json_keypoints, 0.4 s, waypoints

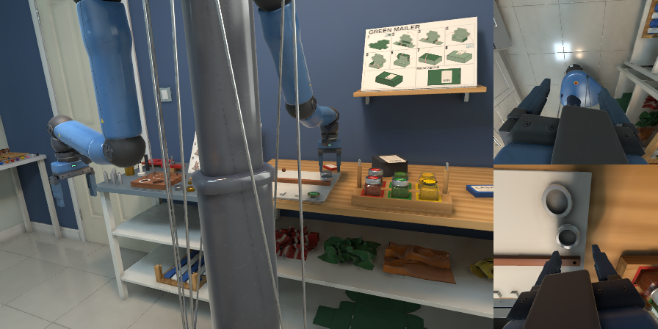R 382 -589 868, -1 0 -100, -56 -83 0, 61. L 345 375 945, 0 0 -100, 52 -86 0, 94. Base. Camera -803 215 1284, 91 -33 -26, -36 -93 -7
{"right": {"points": [382.6, -589.8, 988.1, 404.7, -555.9, 868.1, 359.0, -622.7, 868.1]}, "left": {"points": [345.4, 375.3, 1065.4, 374.8, 326.4, 945.4, 316.1, 424.1, 945.3]}, "base": [0.0, 0.0, 0.000]}

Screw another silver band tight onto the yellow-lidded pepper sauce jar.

{"right": {"points": [397.6, -584.9, 980.0, 418.8, -550.2, 860.1, 376.7, -619.3, 860.0]}, "left": {"points": [345.2, 375.4, 1065.4, 374.6, 326.4, 945.5, 315.8, 424.1, 945.4]}}
